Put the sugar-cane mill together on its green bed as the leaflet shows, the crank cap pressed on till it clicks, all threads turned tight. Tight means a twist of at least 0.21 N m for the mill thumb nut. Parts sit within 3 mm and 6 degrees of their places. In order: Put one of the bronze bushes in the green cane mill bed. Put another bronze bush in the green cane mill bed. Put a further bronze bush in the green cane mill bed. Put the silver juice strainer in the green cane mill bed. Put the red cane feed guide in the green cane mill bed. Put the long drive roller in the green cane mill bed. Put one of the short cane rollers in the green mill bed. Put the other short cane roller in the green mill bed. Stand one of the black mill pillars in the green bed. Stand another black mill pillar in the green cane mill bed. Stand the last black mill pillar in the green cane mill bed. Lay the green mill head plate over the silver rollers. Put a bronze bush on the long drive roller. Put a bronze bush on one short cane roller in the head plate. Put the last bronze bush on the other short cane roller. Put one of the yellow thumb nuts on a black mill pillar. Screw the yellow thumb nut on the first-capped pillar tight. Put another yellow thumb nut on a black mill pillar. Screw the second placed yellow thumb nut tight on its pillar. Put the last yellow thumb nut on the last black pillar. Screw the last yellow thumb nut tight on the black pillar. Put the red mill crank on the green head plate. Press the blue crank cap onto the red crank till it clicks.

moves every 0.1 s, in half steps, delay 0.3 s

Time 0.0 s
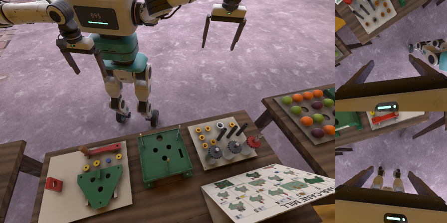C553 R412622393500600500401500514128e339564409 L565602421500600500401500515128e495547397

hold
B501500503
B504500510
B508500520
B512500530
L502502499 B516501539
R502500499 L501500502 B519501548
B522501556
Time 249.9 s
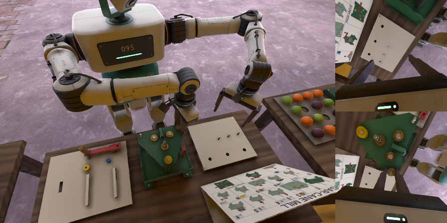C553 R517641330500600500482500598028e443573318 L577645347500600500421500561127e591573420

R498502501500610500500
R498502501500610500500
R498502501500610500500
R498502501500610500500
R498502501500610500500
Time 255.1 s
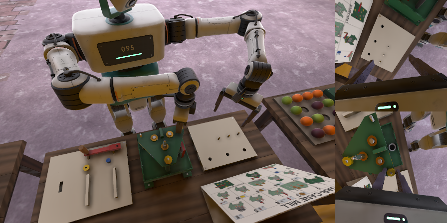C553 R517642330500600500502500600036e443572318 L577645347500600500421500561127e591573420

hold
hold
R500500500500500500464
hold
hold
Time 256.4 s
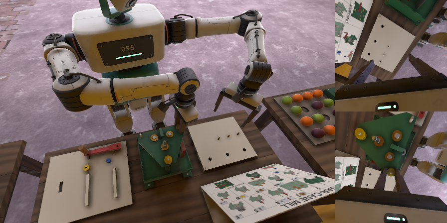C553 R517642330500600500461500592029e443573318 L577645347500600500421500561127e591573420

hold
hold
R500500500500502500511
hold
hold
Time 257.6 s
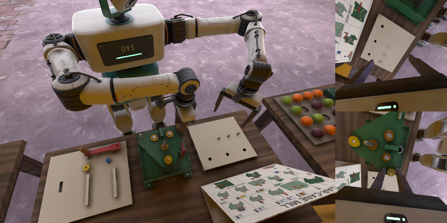C553 R517641330500600500475500597040e443572318 L577645347500600500421500561127e591573420

R443438485500516500500
R417468478500516500500
R403498474503514501503
R400514471503512501500
R398520472501512502500
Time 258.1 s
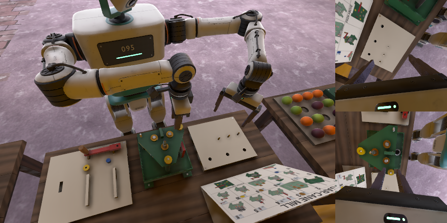C553 R508628328501600499486501599040e431565313 L577645347500600500421500561127e591573420

R399522474501512502500
R399524474501512502500e400506488
R399524474501512502500
R399522474501514502500
R399522474501514502500
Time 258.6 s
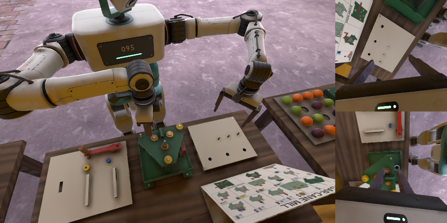C553 R478632320501600500499501600043e404567306 L577645347500600500421500561127e591573420

R398520472501512502500
R399520474501512502500
R401522473501512502500
R401522473501512502500
R399520474501512502500
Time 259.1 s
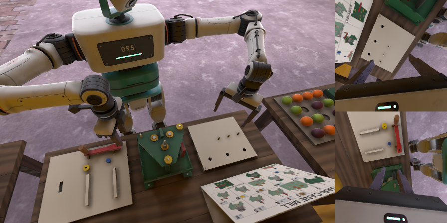C553 R451637312501600499511500599043e375572310 L577645347500600500421500561127e591573420

R399520474501512502500e415512555
R401524473501512502500
R405528472501514502500
R412542476501514502500
R424562480498514501500
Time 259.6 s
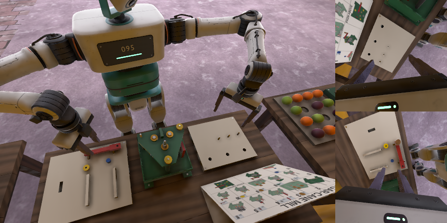C553 R426643306501600500521500598043e350577324 L577645347500600500421500561127e591573420

R447582486498516501500
R470596491501514502500
R488602495501512502500
R497602499498512501500e512514486
R500588500498510501500e512514486
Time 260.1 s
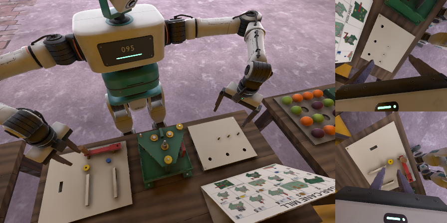C553 R406662300500600501536499593043e340584334 L577645347500600500421500561127e591573420

R500564500497506499500
R501538502499504498500
R502514499
hold
hold
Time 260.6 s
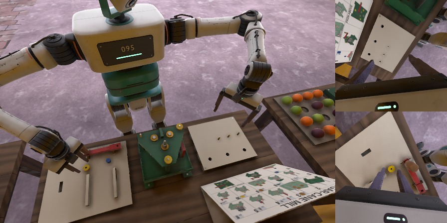C553 R405682300500600500542500591043e342588331 L577645347500600500421500561127e591573420

hold
R502504499500504500500
R502512499500508500500
R503522501500510500500
R503526501498512501500
R501528502
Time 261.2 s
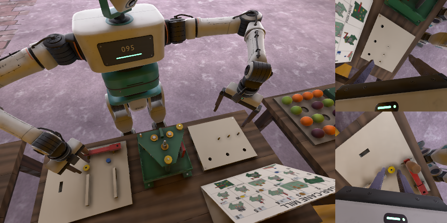C553 R406684300500600500545500589043e343589330 L577645347500600500421500561127e591573420

R500526500500502500500
R500516500
hold
hold
R500498500500500500460
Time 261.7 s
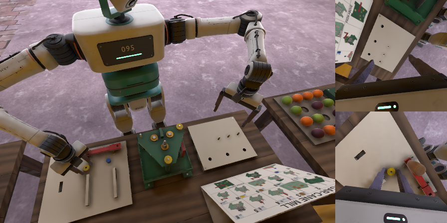C553 R406691300500600500550500586043e345591329 L577645347500600500421500561127e591573420

R500498500500500500460
R500500500500500500460
hold
hold
R500500500500500500470
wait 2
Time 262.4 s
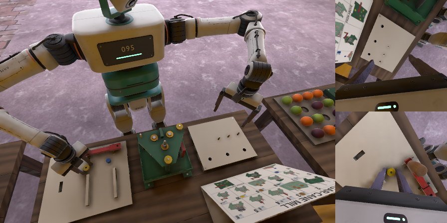C553 R406691300500600500550500586029e345591329 L577645347500600500421500561127e591573420

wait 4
R500482500500494500500
R502462499500486500500
R507442502500476500500
R514426504500468500500
R525422507500464500500
R539428509501464502500e517478480
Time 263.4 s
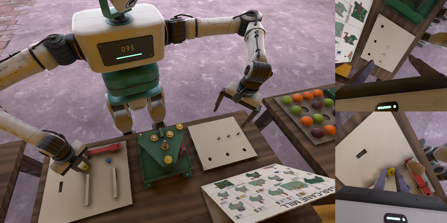C553 R406685300500600500544500590029e343589330 L577645347500600500421500561127e591573420

R552436512503464501500
R564442515502464499500
R569446520500464500500
R574446520500462500500
R575446518500462500500
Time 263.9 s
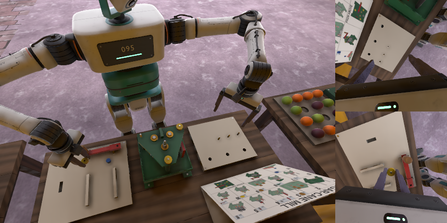C553 R418664303500600500508500600029e348583325 L577645347500600500421500561127e591573420

R573448518500464500500
R573448518502464499500e564472463
R575446518502464499500e569470465
R576446520500464500500e570472469
R574448520500464500500e572470475
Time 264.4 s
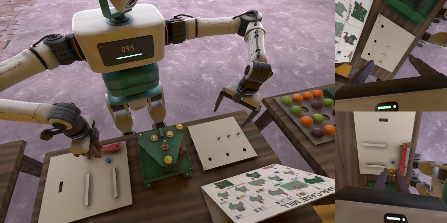C553 R436651308500600499476501597029e364578314 L577645347500600500421500561127e591573420

R573448518500464500500
R573448518500464500500
R573448518499464498500
R573448518501464497500
R569454518502464499500
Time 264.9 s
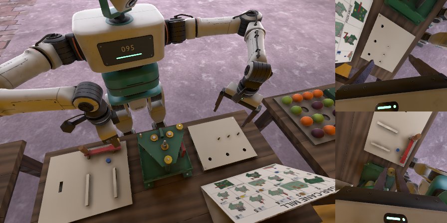C553 R457636313499600500445500583029e384570307 L577645347500600500421500561127e591573420

R562468516500466500500
R539492510499474498500
R516512503499482498500
R502516499
R500510500500496500500
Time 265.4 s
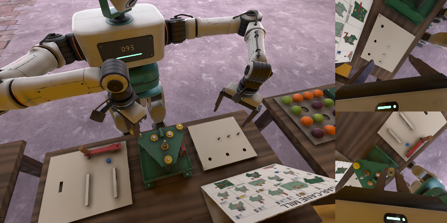C553 R475625318500600500420500559029e401565306 L577645347500600500421500561127e591573420

hold
hold
hold
R501516504
R504530507
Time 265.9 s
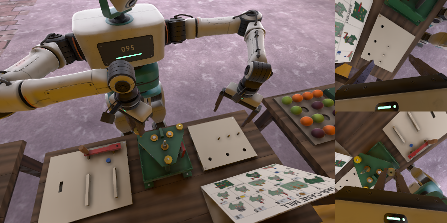C553 R476628318500600500417500555029e402567306 L577645347500600500421500561127e591573420

R504536507
R504534505
R502530506
R501522502e500500500
R500520500e500500500
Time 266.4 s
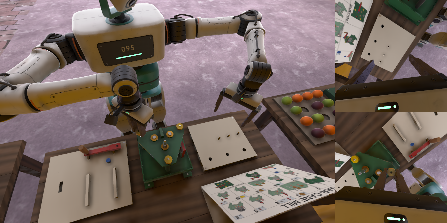C553 R476634319500600500417500555029e403570305 L577645347500600500421500561127e591573420

R500522500e499510498
R500516500
hold
hold
R500504500500546500500
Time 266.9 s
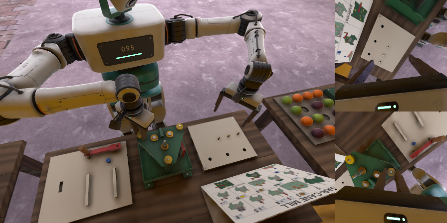C553 R477640320500600500417500555029e403572305 L577645347500600500421500561127e591573420

R500504500500590500500
R500504500500606500500
R500504500499606498500
R500504500500608500500
R500504500500608500500e499486503
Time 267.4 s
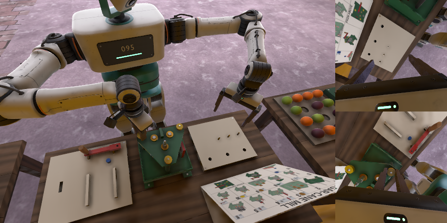C553 R477640320500600500456500590029e403571305 L577645347500600500421500561127e591573420

R500504500500608500500
R500504500500608500500
R500504500500606500500
R500504500500606500500
R500504500500608500500
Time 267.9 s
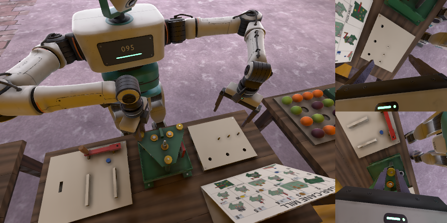C553 R477640320500600500543500590029e403568306 L577645347500600500421500561127e591573420

R500504500500608500500e501482504
R500504500500608500500
R501504502500608500500
R501504502500608500500
R501504502500606500500
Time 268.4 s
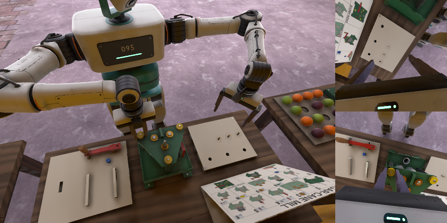C553 R477640320500600500600500503029e403564307 L577645347500600500421500561127e591573420

R500504500500606500500
R500504500500600500510
R500504500500564500507e501488504
R500504500500524500500
hold
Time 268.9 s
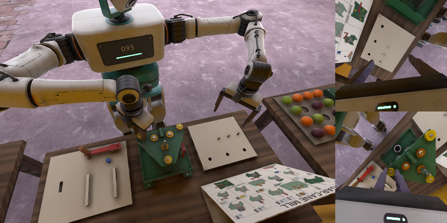C553 R477640320500600500565500424029e403561308 L577645347500600500421500561127e591573420

hold
hold
R500498500500492500500
R500498500500454500500
R500500500500414500500
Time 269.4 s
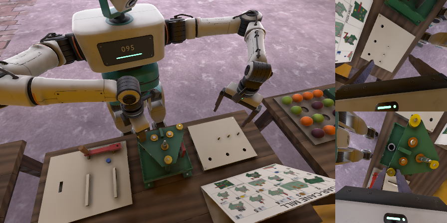C553 R477641320500600500549500413036e404560308 L577645347500600500421500561127e591573420

R500502500500396500500
R500500500500392500500
R500500500500390500500
R501500502500390500500e499508498
R500500500500392500500
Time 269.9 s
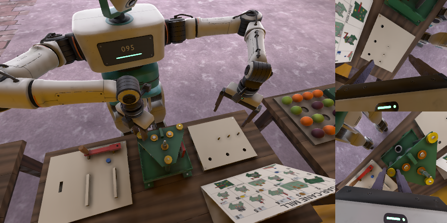C553 R477641320500600500592500460036e403563307 L577645347500600500421500561127e591573420

R500500500500392500500
R500500500500392500500
R500500500500390500500
R500500500500390500500
R500500500500392500500
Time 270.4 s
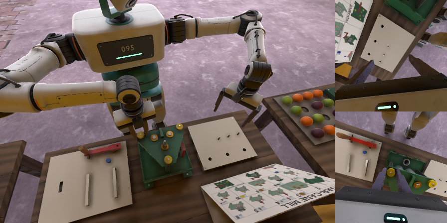C553 R477640320500600500575500566036e403567306 L577645347500600500421500561127e591573420

R500500500500392500500e497504499
R500500500500392500500
R500500500500392500500
R500500500500390500500
R500500500500390500500
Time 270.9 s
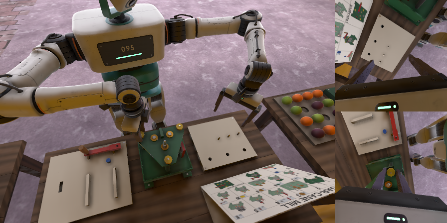C553 R477640320500600500493500600036e403570306 L577645347500600500421500561127e591573420

R500500500500392500500
R500500500500392500500
R500500500500390500500
R500500500500390500500e500502500
R500500500498392501500
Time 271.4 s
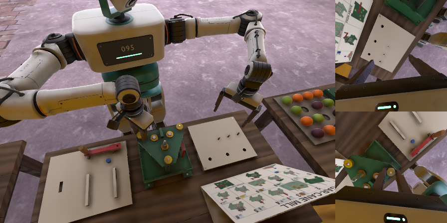C553 R477640320501600500407500536036e403573305 L577645347500600500421500561127e591573420

R500500500498392501500
R500500500501392502500
R501500497500392500500
R500500500500390500500
R498500501498390501500
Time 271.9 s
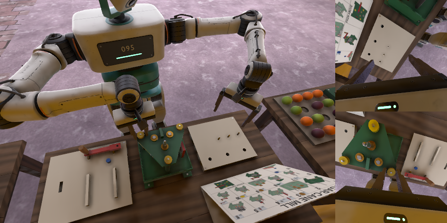C553 R477640320500600500415500447036e403575305 L577645347500600500421500561127e591573420

R500500500498398501500
R500500500500438500500
R500500500500478500500
hold
R500500500500500500464
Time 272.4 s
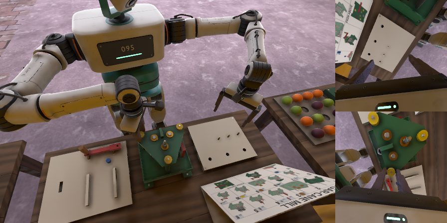C553 R477640320500600500496500400036e403577305 L577645347500600500421500561127e591573420

hold
hold
hold
R500500500500508500500
R500500500500546500500e503490501
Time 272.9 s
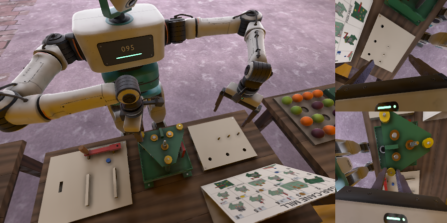C553 R477640320500600500500500400028e403577305 L577645347500600500421500561127e591573420

R500500500500588500500
R500500500500606500500
R500500500500608500500
R500500500500608500500
R500500500500608500500e498490501
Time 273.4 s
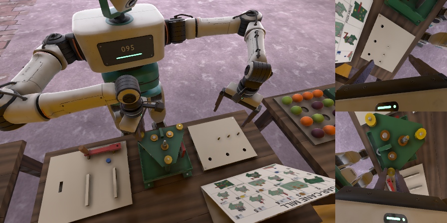C553 R477640320500600500457500410028e403576305 L577645347500600500421500561127e591573420

R500500500500610500500
R500500500500610500500
R500500500500610500500
R500500500500608500500e496486501
R500500500499608498500
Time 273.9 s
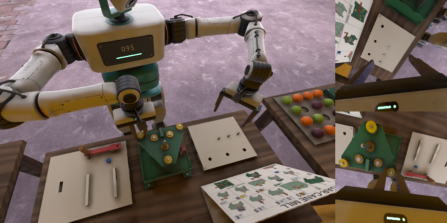C553 R477640320500600500400500490028e403574305 L577645347500600500421500561127e591573420

R500500500499610498500
R500500500500610500500
R500500500500608500500
R500500500499608498500
R500500500499610498500
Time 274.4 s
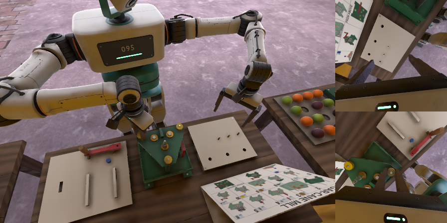C553 R477640320500600500440500580028e403571305 L577645347500600500421500561127e591573420

R500500500500610500500e499484503
R500500500500608500500
R500500500500608500500
R500500500500610500500
R500500500500610500500
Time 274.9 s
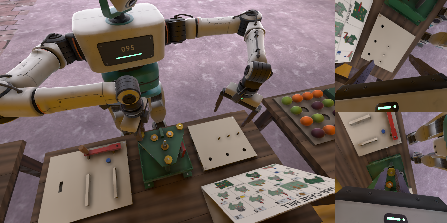C553 R477640320500600500538500593028e403568306 L577645347500600500421500561127e591573420

R500500500500608500500e501482504
R501500502500608500500
R501500502500610500500
R501500502500610500500
R501500502500608500500
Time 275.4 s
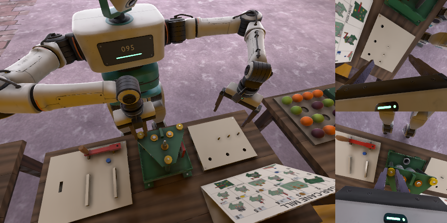C553 R477640320500600500599500516028e403564307 L577645347500600500421500561127e591573420

R500500500500608500500
R500500500499602498500e500480506
R500500500500564500500
R501500502500522500500
hold
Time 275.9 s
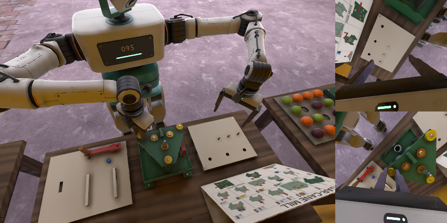C553 R477641320500600500558500418028e403560308 L577645347500600500421500561127e591573420

hold
R500500500500500500510
R500500500500500500508
hold
hold
hold
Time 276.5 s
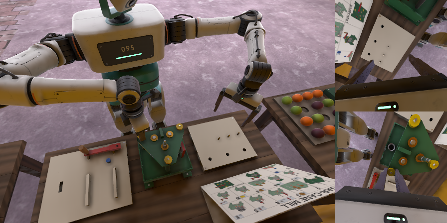C553 R477641320500600500549500413028e404560308 L577645347500600500421500561127e591573420

R500500500
R500500500500492500500
R500500500500454500500
R500500500500414500500
R500500500500394500500
